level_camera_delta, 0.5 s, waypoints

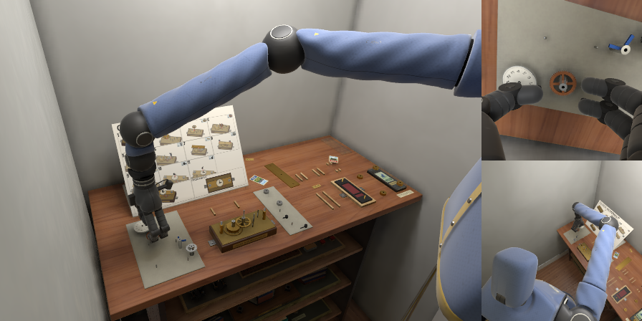R -252 720 739, 0 100 0, 60 0 -80, 45, tips 0 -35 158, 15 33 160, -15 33 160. Base. Camera 1630, 2 53 85, 100 -4 0

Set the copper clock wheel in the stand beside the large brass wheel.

R500525501500500500501t500500500i500501499m500501499 B500500500
